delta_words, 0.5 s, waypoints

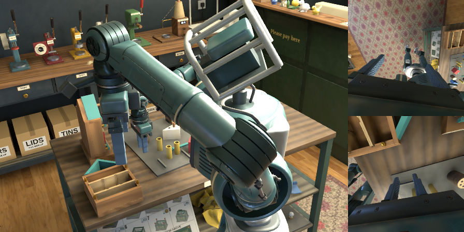R -168 823 1271, 0 100 -1, -46 1 89, 35. L -126 399 641, 0 100 0, -9 0 100, 110. Base. Camera 935, -2 48 88, 100 5 0

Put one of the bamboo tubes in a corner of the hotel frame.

R right 58 down 6 away 131 tipaway 0 B500500500
